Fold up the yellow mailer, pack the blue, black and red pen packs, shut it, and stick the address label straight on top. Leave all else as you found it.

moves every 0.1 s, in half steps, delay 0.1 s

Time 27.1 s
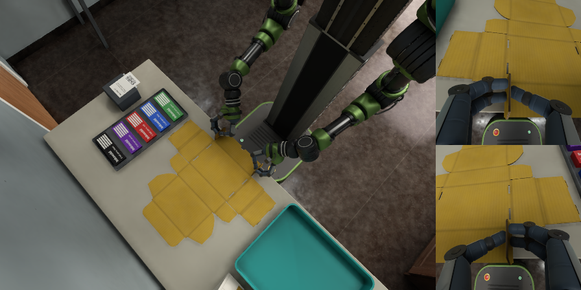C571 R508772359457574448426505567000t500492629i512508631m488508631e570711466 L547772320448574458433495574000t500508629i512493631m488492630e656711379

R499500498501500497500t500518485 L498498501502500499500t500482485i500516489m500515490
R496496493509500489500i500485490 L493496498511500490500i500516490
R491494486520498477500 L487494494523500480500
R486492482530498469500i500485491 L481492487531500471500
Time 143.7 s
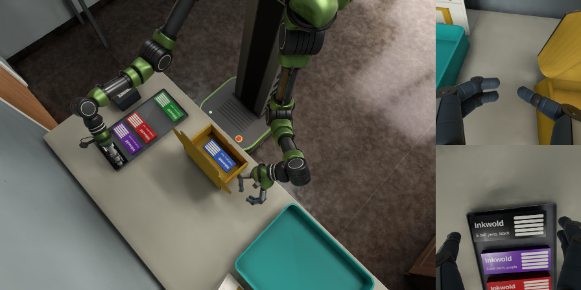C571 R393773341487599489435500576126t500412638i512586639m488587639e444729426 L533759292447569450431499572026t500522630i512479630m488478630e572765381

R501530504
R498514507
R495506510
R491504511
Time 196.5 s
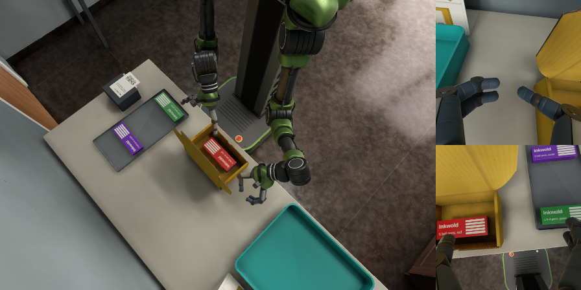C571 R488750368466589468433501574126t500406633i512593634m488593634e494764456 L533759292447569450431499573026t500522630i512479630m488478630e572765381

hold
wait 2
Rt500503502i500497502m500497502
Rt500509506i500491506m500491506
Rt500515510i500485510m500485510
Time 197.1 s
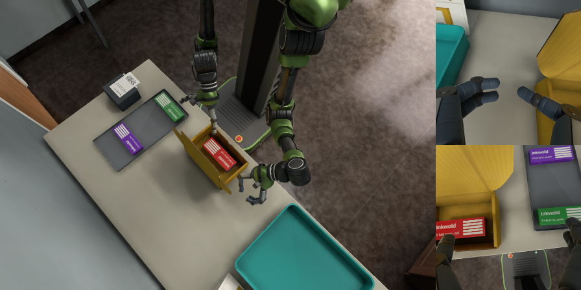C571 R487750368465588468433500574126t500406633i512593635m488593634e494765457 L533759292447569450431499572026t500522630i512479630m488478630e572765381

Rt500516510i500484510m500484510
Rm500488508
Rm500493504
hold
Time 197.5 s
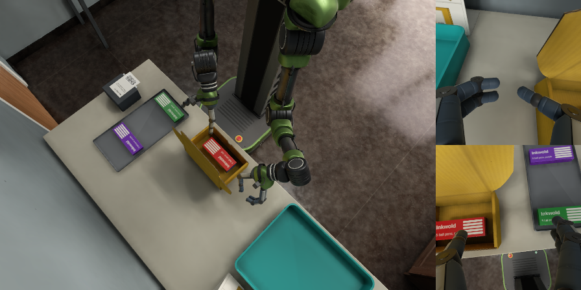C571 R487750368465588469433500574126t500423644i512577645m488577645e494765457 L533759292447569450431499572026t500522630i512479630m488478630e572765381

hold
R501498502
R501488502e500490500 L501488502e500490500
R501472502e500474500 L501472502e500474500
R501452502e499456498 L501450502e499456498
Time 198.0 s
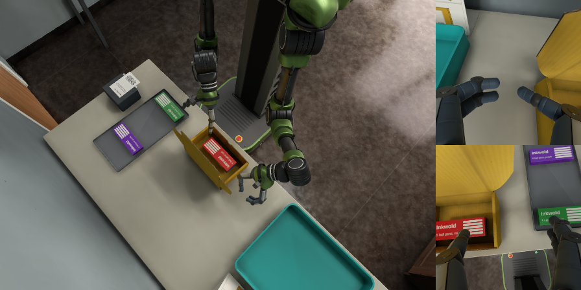C571 R487750368465588469433500574126t500425645i512574646m488574646e494765457 L533759292447569450431499572026t500522630i512479630m488478630e572765381

R501438504e500444494 L501436504e501446496
R499432504e499440492 L499432504e500442494
R499436504e499442496 L499436504e499442496
R499450503e500444506 L499450503e499444503
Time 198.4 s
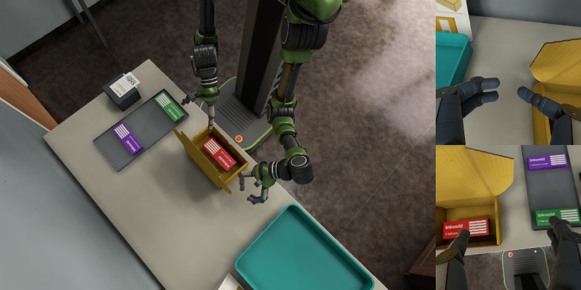C571 R487742368465588468433500574126t500425645i512574646m488574646e494757456 L533751292447569450431499572026t500522630i512479630m488478630e572758380

Re499462509 L499468503e499460504
hold
hold
R501496502 L501496502
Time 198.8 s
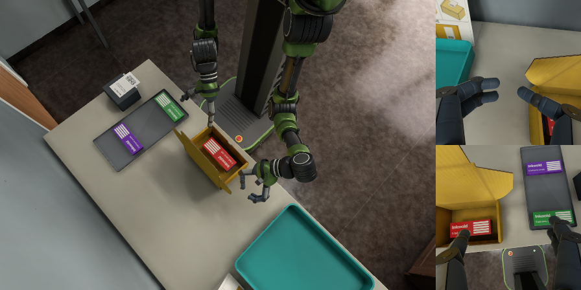C571 R487736368465588469433500574126t500425645i512574646m488574646e494750457 L533745292447569450431499573026t500522630i512479630m488478630e572751381

hold
hold
hold
B498502500
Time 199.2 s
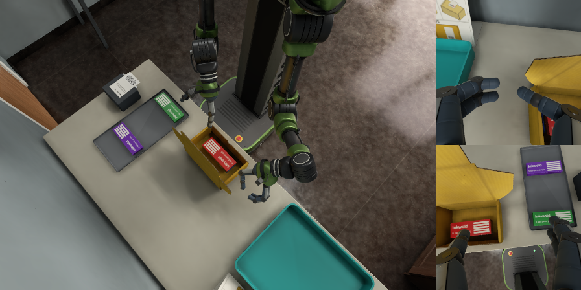C571 R487735368465588469433500574126t500425645i512574646m488574646e494750457 L533745292447569450431499573026t500522630i512479630m488478630e572750381

B494509499
B488519498
B481529497
B475537497
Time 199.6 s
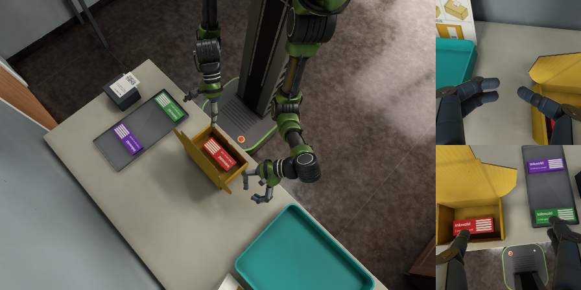C571 R492735367465588468433500574126t500425645i512574646m488574646e498750456 L537744291447569450431500573026t500522630i512479630m488478630e576750380

B470544496
B466550496
B464554495
B463556495
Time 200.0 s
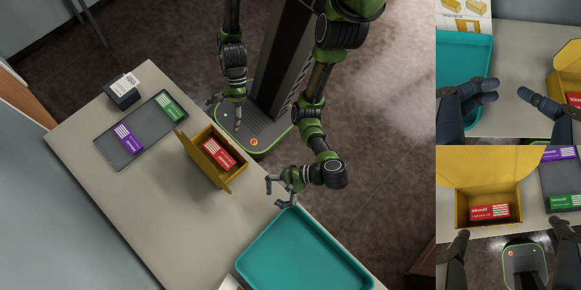C571 R515735363465588469434500575126t500425645i512574646m488574646e520750452 L559744286447569451432500573026t500522630i512479630m488478630e597750375

B463556495
B464554495
B467550495
B470544496
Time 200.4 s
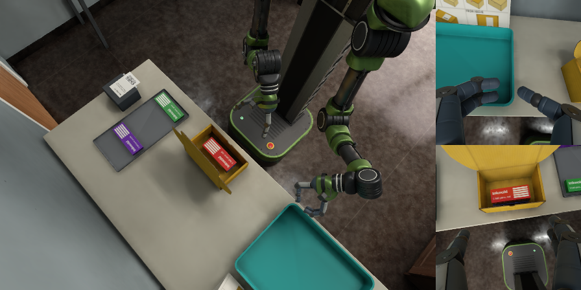C571 R541735358464588470435500576126t500425645i512574646m488574646e547750447 L584745280446569452433499575026t500522630i512479630m488478630e623750369

B475537497
B481529498
B487520498
B493510499
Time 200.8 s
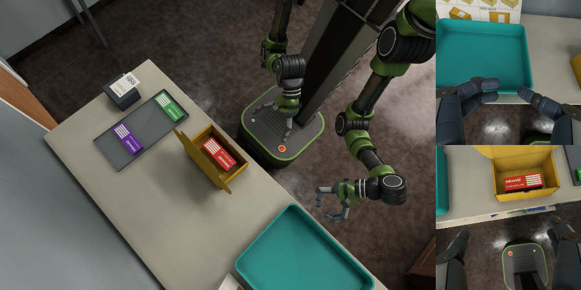C571 R557735354464588470436500576126t500425645i512574646m488574646e566750443 L600744276445569453434499575026t500522630i512479630m488478630e641750364

hold
hold
hold
hold
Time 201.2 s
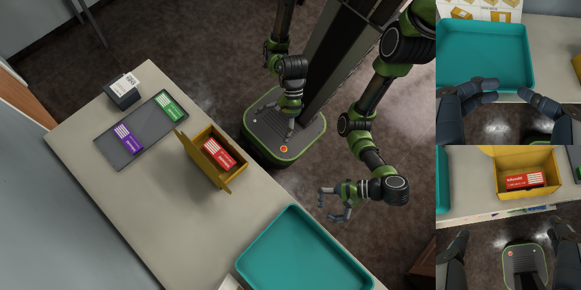C571 R558735354464588470436500577126t500425645i512574646m488574646e569750443 L600744276445569453434500575026t500522630i512479630m488478630e644750363

hold
hold
hold
hold
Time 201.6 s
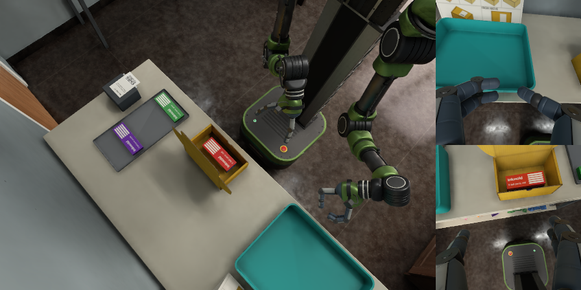C571 R559735354464588470436500577126t500425645i512574646m488574646e569750442 L601745276445569453434499575026t500522630i512479630m488478630e644750363

hold
hold
hold
R457500510495490504500t500507500i500493500m500494500 L459494517498510501500t500506499i500494500m500495500
R411502516489480506500t500513500i500487500m500488500 L416490533499520503500t500512501i500488502m500489502
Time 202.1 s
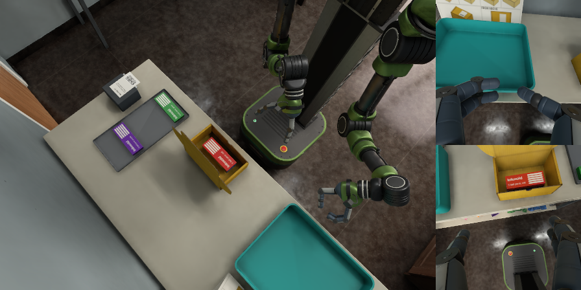C571 R558735354464588470436500577126t500425645i512574646m488574646e569750443 L601744276445569453434499575026t500522630i512479630m488478630e644750363

R371502523486474509500t500512500i500488500m500488500 L379484548499530503500
R357504525484470509500t500512500i500489500m500489500 L366482554499532503500m500493501
R355502526483470512500t500512500i500488500m500489500 L362482555497534503500
R357504525483470512500t500512500i500488500m500488500 L364484555497534505500
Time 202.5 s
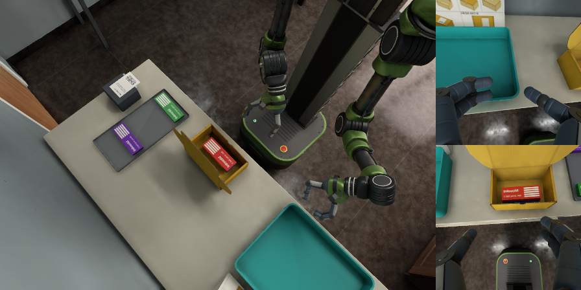C571 R542736356465585460427502568105t500439645i512560647m488560647e564751448 L586743281439568459444499583048t500533631i512468632m488468632e640750362

R357502525483470512500t500512500i500488500m500489500 L365484552497534505500
R355502526483470512500t500512496i500488496m500488497 L364484553497534505500
R353502527482470510500t500512491i500488491m500488492 L364484553497534505500
R352502525482470510500t500512486i500488486m500487487 L362484553497534505500
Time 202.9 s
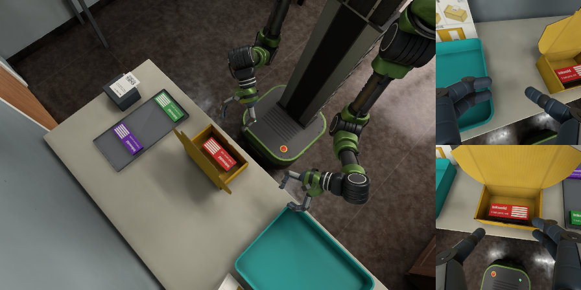C571 R519736359468579447416503554075t500454645i512545646m488546646e557751452 L564741290431566470460500592049t500534631i512467632m488467632e634749359

R354502524483470512500t500505499i500498500m500497500 L364484553499534504500
R354502524483470512500t500512497i500492499m500491498 L364484546499536504500
R354502524483470512500t500502498i500499499m500499498 L366488520499538503500
R356502517484468509500t500510494i500490495m500491495 L369492490499540503500
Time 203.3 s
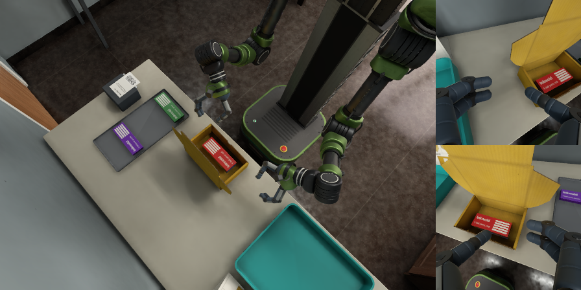C571 R496737362474571435408502539053t500465638i512536640m488536640e547749451 L541738298426565483478500598050t500534631i512467632m488467632e624745355

R364504489486464509500t500516491i500487493m500487494 L383498464499534503500
R377504458491462505500t500496497i500502496m500502496 L405500453501524502500
R399504436495468504500t500492498i500505496m500505495 L440500465500514500500
R421500433499478503500t500488502i500509500m500509499 L470498480
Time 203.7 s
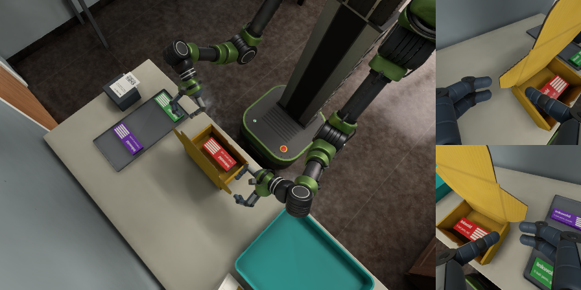C571 R474738361485565425402501520029t500478630i512524632m488525633e530742447 L522738294423564498497500600050t500534631i512467632m488467632e612735343

R453500452499488503500t500495501m500504500 L492498494
hold
Rt500499500
R499498498
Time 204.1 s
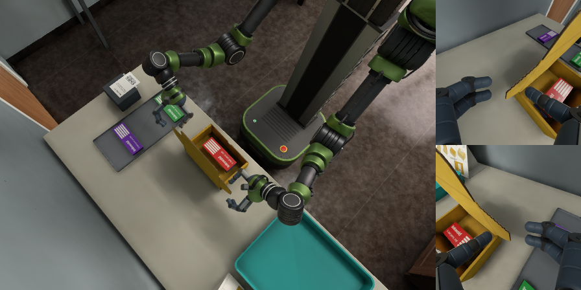C571 R464738352492564423401500510049t500467631i512533632m488533632e520733440 L518738292423564500500500600050t500534631i512467632m488467632e609732340

hold
hold
R515500487504500499500t500505498i500495498m500495498 L492500513499500498500t500495499i500504499m500505499
R527500474508500498500 L481500527500500494500
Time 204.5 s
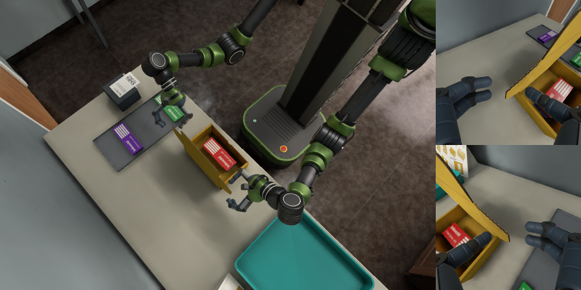C571 R463738352492564423401500510050t500466631i512533632m488533632e519733439 L518738292423564500500500600050t500534631i512467632m488467632e609732340

R536498463510500499500t500504499 L472500536501500491500m500504499
R538498462510502499500t500505500i500495500m500495500 L469498540501496491500t500494499i500503499m500506499
R537498465509516495500t500505500i500495500m500495500 L471498539504484492500t500494499i500506499m500506499
R536500469508530491500t500505500i500495500m500495500 L475500540508470491500
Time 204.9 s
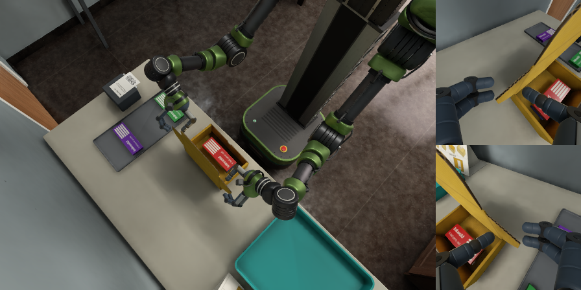C571 R468738347492567426401500510039t500471629i512528631m488528630e521733436 L514738296426567500500500600040t500528630i512471631m488472631e606732342

R532500481505542488500t500505500i500495500m500495500 L484500535510460492500t500495500i500505500m500505500
R527500491505546488500t500505500i500495500m500495500 L494500527513454494500t500495500i500505500m500505500
R523500499504548486500t500505500i500495500m500498500 L501500523513452496500t500495500i500505500m500505500
R521500501502548487500t500499500i500495500m500500499 L503500522513450496500t500502500i500505500m500499500
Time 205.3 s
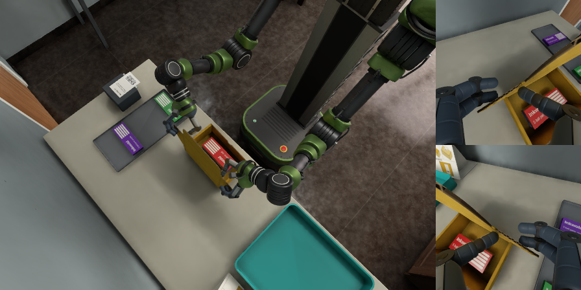C571 R472739343483571431404505529027t500478629i512522631m488523631e527736436 L511739301430571490481495598027t500522629i512477631m488478631e606735348

R521500501502550487500i500495500m500500499 L503500522511450496500i500505500m500500499
R523502499502550487500i500495500 L501500523511450496500i500505500
R522502495502552487500i500495500m500498499 L499500523513448496500i500505500m500502499
R521500493500552487500i500495500m500498499 L495500523514448498500i500505500m500502499
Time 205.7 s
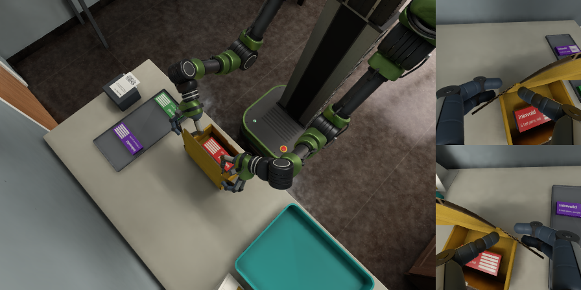C571 R475739344471574439416510553026t500478629i512516631m488527632e533740438 L511739304437574477456490589027t500523629i512483631m488473632e609740355

R520500491500552487500i500495500m500498499 L494500521515448499500i500505500
R518500490500552487500i500495500m500498499 L494500519513450500500i500505500m500502499
R517500493498552486500t500503499i500497498m500496498 L495500516513450500500t500497499i500503498m500505497
R515500493498548488500t500510495i500491495m500489496 L494502515513452500500t500489495i500509494m500511495
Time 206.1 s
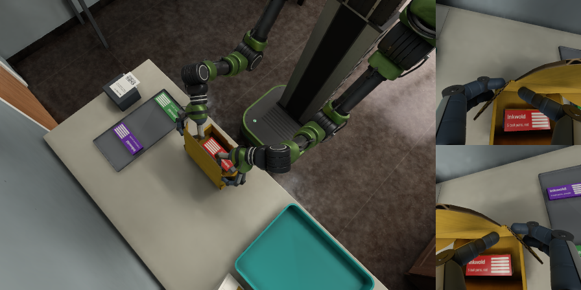C571 R477739343460577450435515574025t500478628i512513632m488529632e539743438 L511739306446577466433485572026t500523629i512487632m488471632e610743360

R511502494498536492500t500517490i500485490m500483493 L495502510509464501500t500483490i500515490m500517492
Rt500517489i500482488m500483492 L496500508504478501500t500483489i500518489m500517492
R509500495499508498500t500512493i500481489m500485493 Lt500489493i500519490m500515494
Rt500506499i500480490m500489496 Lt500494499i500519490m500511496
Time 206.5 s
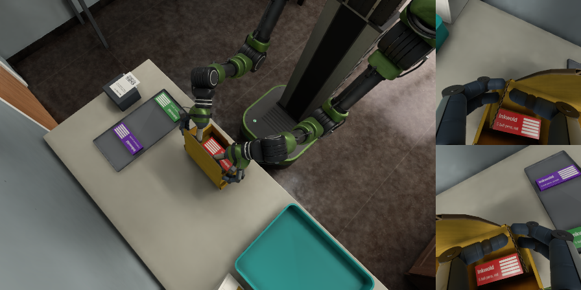C571 R478740343454579458454519587004t500494620i512511630m488518627e543744438 L511740307454579459419481555005t500507620i512488630m488483627e610744364

Ri500480490m500490497 Li500520490m500510497
Rt500505499m500489496 L495498510t500494499i500521489m500511496
Ri500480488 Lt500493497
R501500502500500500500t500506497m500489494 L501500502500500500500i500522487
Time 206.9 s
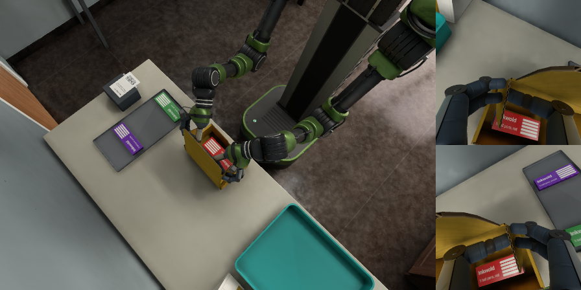C571 R478739343454579459455519587000t500496621i512510632m488516628e543744438 L511739307455579458418481554000t500505621i512489632m488485628e610744364

L500500500m500512494
Rt500506496i500480487
L499500503
Li500519486
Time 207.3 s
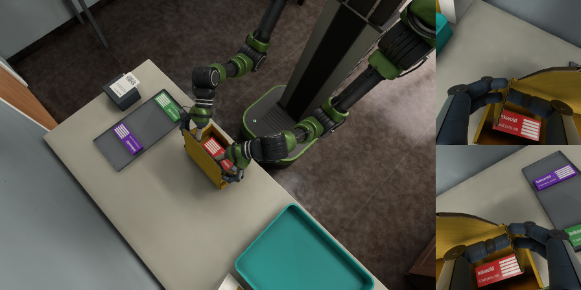C571 R478739343453579460455518588000t500496622i512508632m488516629e543744438 L511739306455579458417482553000t500504622i512491632m488485629e610744364

hold
hold
R510500491497498499500 L493500511503502501500
R515500487497496497500 L490502514503504503500
R514500485 L488502516
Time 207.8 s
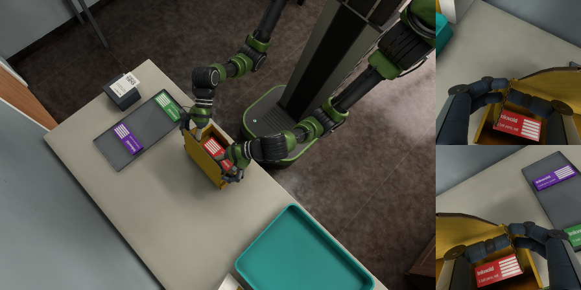C571 R477739343453579460455518588000t500496621i512508632m488516629e543744438 L511739306456579458417482553000t500504622i512492632m488485629e610744364

R515500487
Li500521486
hold
hold
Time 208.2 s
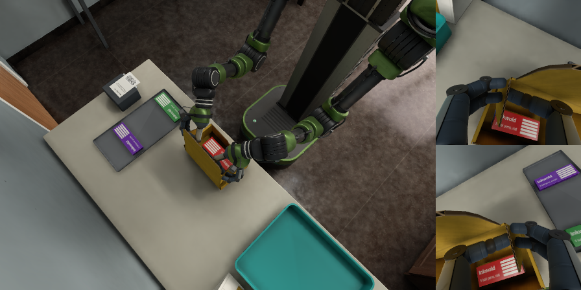C571 R478739343454579459455519587000t500496622i512511632m488516629e543744438 L511739306455579458418481554000t500504622i512489633m488485629e610744364

hold
R523508501490496509500 L503510522491504511500
R535514510480496521500 L515514533480504523500
R544520519470496531500 L524520543473504532500
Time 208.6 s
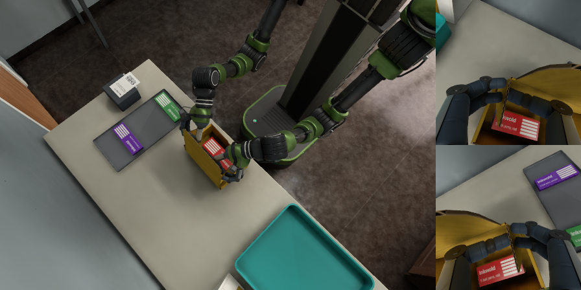C571 R478739343453578458455519587000t500496622i512511632m488515629e543744438 L511739307454578457418481554000t500504622i512489633m488485629e611744365

R549524522467498536500 L527524546470504537500m500511494
R547528523466498536500 L527528544469504540500
R545530521466496536500 L524532543469504540500
R542534520466496536500 L524536541467502540500
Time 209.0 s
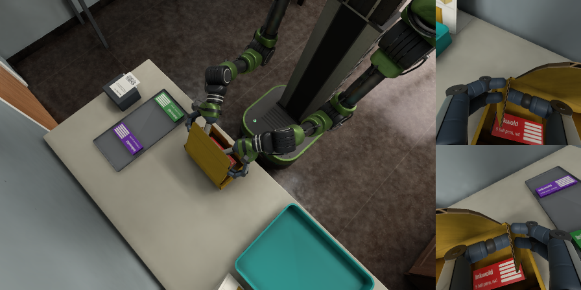C571 R483741347440560447450524583000t500496622i512512632m488515629e555751452 L516741311441560446422476558000t500504622i512489633m488485629e625751376

R542538518466496536500 L523538539466502538500
R539540517469496540500 L522542535463504535500
R535542518472496543500 L523542532462506531500
R533544519474496544500 L523544531459506530500
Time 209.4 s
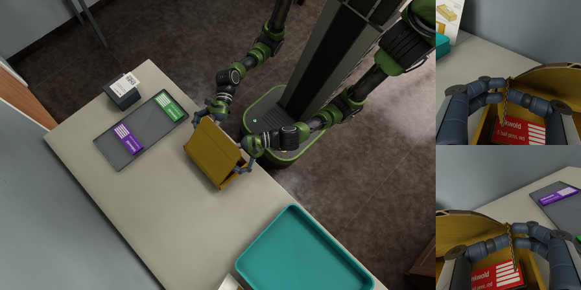C571 R488745351431535437444528578001t500496622i512513633m488515628e566754466 L520745316431535437428472564001t500504622i512487633m488486629e640754386

R530544520477496545500 L522544529459504528500
R527546519477496545500 L519546525457504529500
R522546516477498545500 L518546522457502529500
R519548515477498547500m500491495 L516548518457502529500
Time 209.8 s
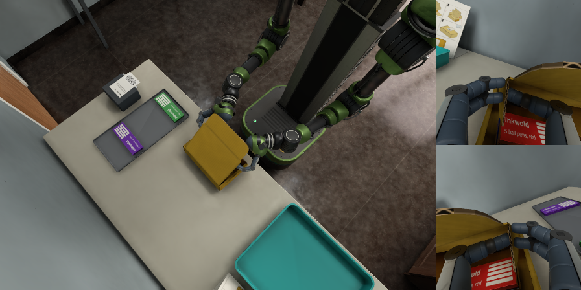C571 R492751355426509433436524573000t500496622i512512633m488514628e573754475 L524751319426509433433476571000t500504622i512488633m488486629e649754392

R517548513477500547500 L516546516457500529500
R512536511483502537500 L512534511465500522500
Li500522486
R507506502493500511500t500505496 L502506506
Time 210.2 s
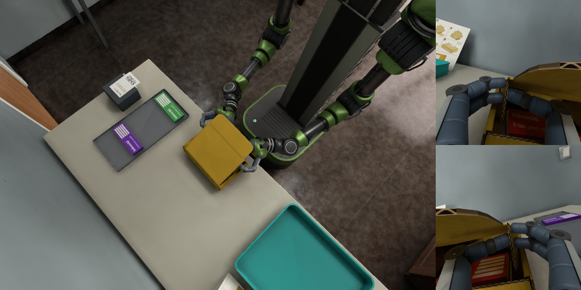C571 R494758357427484433431516571000t500496622i512511632m488514628e573754475 L527758321426484434436483575000t500504622i512489633m488487629e649754393

Ri500481487 L500500506495500504500
Li500520487
hold
Rt500508496i500478487m500489494
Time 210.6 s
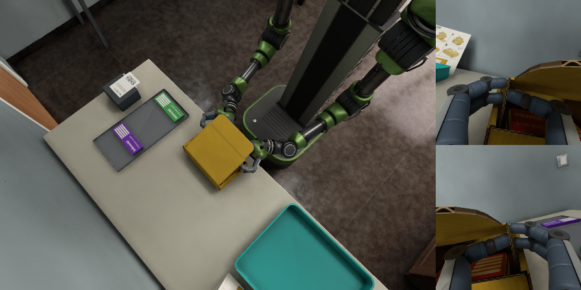C571 R494758358428479434431515571000t500496622i512510632m488514628e573754475 L528758321427479434436485575000t500504622i512490633m488487628e649754392

hold
Rt500505498i500486493m500493497 L498498507t500496498i500513493m500506497
Rt500501499i500498498m500499499 Lt500499500i500502499m500501500
R505496496t500498499i500501499m500501499 L498496507t500501500i500499500m500499500
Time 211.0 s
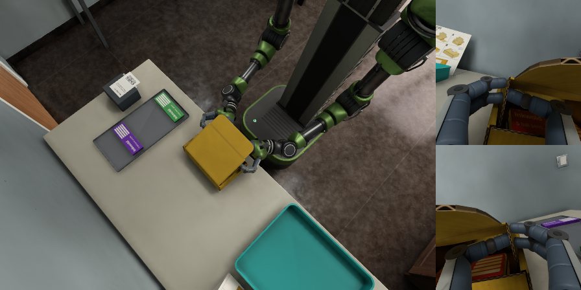C571 R494758358428479434431515571000t500496623i512509633m488514629e573754475 L528758321428479434436485575000t500504622i512490633m488487628e649754392

R506494498t500497499i500503499m500502499 L498492507t500503500i500498500m500498500
R508490504504496501500t500496500i500503499m500503500 L504490507499504496500t500504500i500498499m500497499
R518486517517488501500t500493502i500507498m500505500 L518488511499508484500t500507502i500493498m500494500
R526484529530480501500t500485505i500515497m500513501 L532486513498512469500t500517505i500484496m500484500
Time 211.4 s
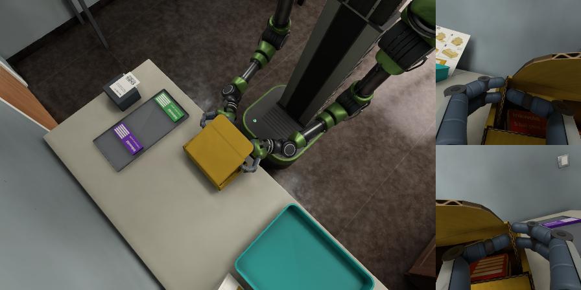C571 R495758358428479433430515570005t500494622i512514633m488518629e573754475 L527758322427479435437485576005t500506622i512486634m488483629e649754392

R531484538538476500500t500484506m500514501 L540486514500514460500t500526511i500476501m500474512
R539480542541474497500t500487505i500507499m500508501 L547484504503516457500t500530520i500474514m500473517
R553466540541474489500i500501500m500499501 L555482482514516460500t500528517i500479514m500474514
R567450531538476481500m500495500 L560480459523516461500t500523511i500482510
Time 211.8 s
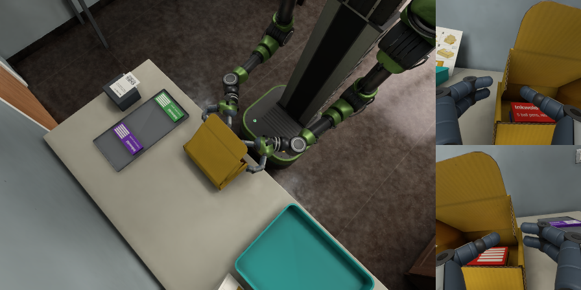C571 R499755362437491423422503563034t500478628i512527631m488530630e578753480 L532756324420493441441496581053t500531635i512464637m488458640e654753397

R579432510534480476500t500498501m500496500 L567480447532516462500t500514503m500494501
R582420486532484477500i500499500 L564478444534516464500m500501500
R581414459527488481500 L554478447537518465500t500503500m500502500
R574412436524492484500 L537480452538518467500
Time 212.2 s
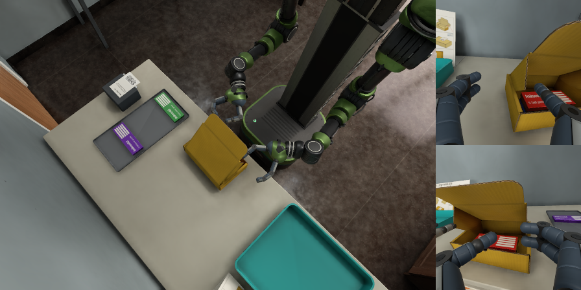C571 R511746365447513416415500553035t500474629i512526631m488526630e582752484 L542753317415517450448496586091t500554645i512446647m488445646e651754398

R568416419519496488500 L518482458538518469500
R560418407516500491500 L503482463539516471500
R555422398514504491500 L491484467541516472500
R546430407511504494500 L484482471541516472500
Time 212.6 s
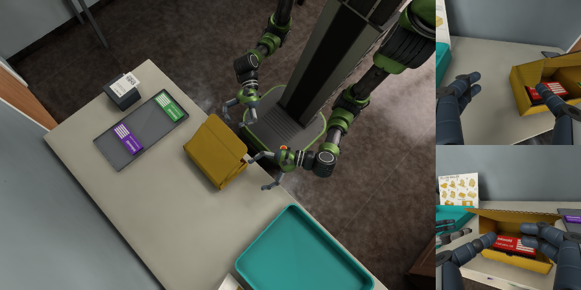C571 R522733353452527417414500550035t500474629i512525631m488526630e573754476 L546751310416541464456486588092t500555645i512446647m488446646e643754386

R532452437 L479482473542516474500
L475482474542516474500
L474484477542516474500
L474482477540516474500
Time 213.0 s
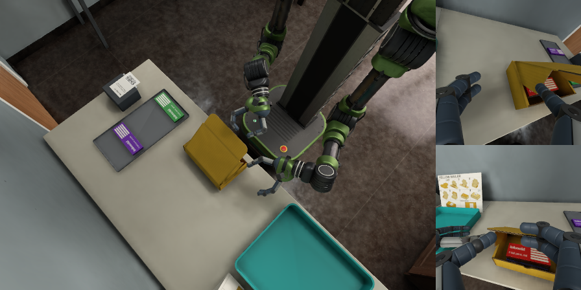C571 R528725341451533419415500552035t500474629i512525631m488526630e567754463 L543749306421559483460471587092t500555645i512446647m488446646e634752370

L472482480540516474500
L472482478543514476500
L470482480543512476500
L469480483544510475500
